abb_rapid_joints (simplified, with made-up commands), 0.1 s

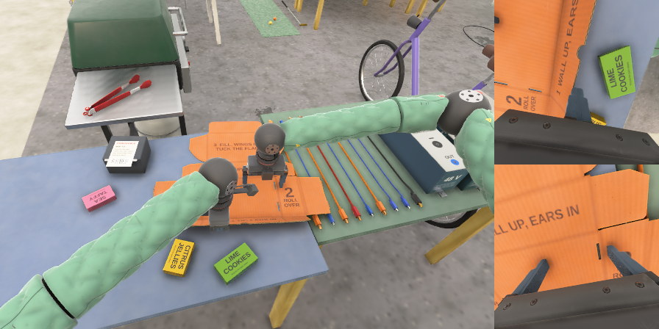R joints 95 41 -104 103 -90 78 -88, 774 -159 15, 1 0 -100, -50 -86 0, 110. L joints 90 36 -92 112 89 -89 -43, 693 56 68, 0 1 -100, -87 49 1, 0. Torso joints 531. Base. Camera 351 241 759, 53 -41 -75, -57 -82 5
T_ROB_R: MoveAbsJ [94.8,41.1,-104.3,103.1,-89.6,78.1,-88.1], v10, fine, tool0;
T_ROB_R: g_MoveTo 110.0;
T_ROB_L: MoveAbsJ [89.6,35.8,-91.7,111.7,88.6,-88.8,-43.4], v10, fine, tool0;
T_ROB_L: g_MoveTo 0.0;
Set_torso [530.8];
Set_base [0.0,0.0,0.0];

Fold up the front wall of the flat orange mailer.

T_ROB_R: MoveAbsJ [94.3,41.0,-104.6,103.1,-89.9,77.6,-88.7], v50, fine, tool0;
T_ROB_L: MoveAbsJ [90.1,34.2,-90.9,109.1,89.4,-89.0,-44.6], v150, fine, tool0;
Set_torso [527.7];
Set_base [0.0,-0.1,0.0];
